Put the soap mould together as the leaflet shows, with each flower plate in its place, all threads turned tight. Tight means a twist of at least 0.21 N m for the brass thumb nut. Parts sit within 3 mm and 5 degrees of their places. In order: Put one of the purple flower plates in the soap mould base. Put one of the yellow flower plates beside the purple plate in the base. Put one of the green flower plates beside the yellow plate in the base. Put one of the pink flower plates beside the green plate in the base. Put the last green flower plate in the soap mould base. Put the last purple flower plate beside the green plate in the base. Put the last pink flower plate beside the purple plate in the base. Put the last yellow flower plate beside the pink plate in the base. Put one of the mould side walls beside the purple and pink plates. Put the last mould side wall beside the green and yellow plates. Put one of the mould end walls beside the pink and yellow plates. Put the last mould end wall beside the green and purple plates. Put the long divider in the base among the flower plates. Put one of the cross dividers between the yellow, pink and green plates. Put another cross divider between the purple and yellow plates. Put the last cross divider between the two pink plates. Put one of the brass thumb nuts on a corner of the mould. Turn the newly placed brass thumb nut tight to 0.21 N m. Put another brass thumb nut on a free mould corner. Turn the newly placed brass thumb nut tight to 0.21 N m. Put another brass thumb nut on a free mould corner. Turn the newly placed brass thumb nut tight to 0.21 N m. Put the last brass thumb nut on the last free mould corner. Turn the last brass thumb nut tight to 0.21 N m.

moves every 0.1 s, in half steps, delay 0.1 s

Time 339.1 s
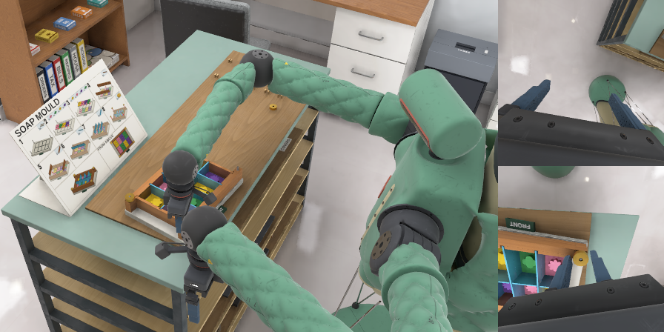C543 R468804509499600499495499400035e520748624 L489760422500600500532500595110e580705333

R502498500500386500500
R502496502500386502500
R502498502500388502500
R502496500502388500500
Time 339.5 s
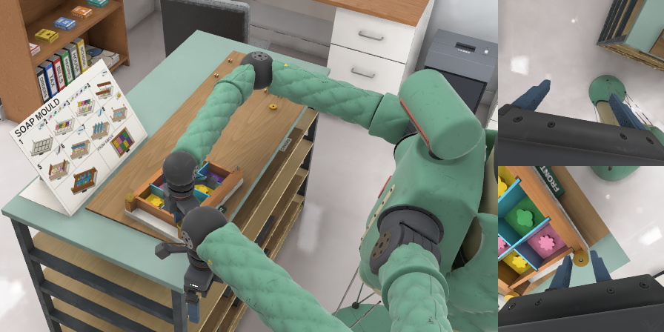C543 R468804509499600500569500428035e520750624 L489760422500600500532500595110e580705333

R502496500502388500500
R502496500500388500500
R504498502500388500500
R504498502500388500500
